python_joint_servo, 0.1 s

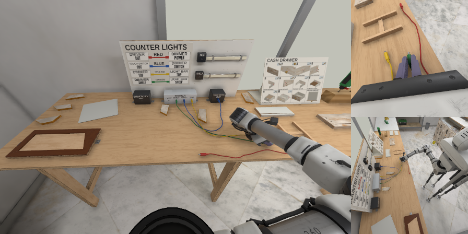R joints 88 102 -103 105 -127 99 118, 599 -473 25, -15 -77 -62, -98 19 0, 10. Torso joints 530. Base. Head -4 41. Camera 255 -6 510, 75 -5 -66, -7 -100 0
arm.servo_j([1.538, 1.779, -1.802, 1.828, -2.219, 1.722, 2.059])
arm.gripper.move(0.010)
torso.move(0.530)
base.move(0.000, 0.000, 0.000)
head.move(-0.070, 0.715)

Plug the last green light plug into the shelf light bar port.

arm.servo_j([1.584, 1.828, -1.750, 1.905, -2.208, 1.680, 1.997])
arm.gripper.move(0.000)
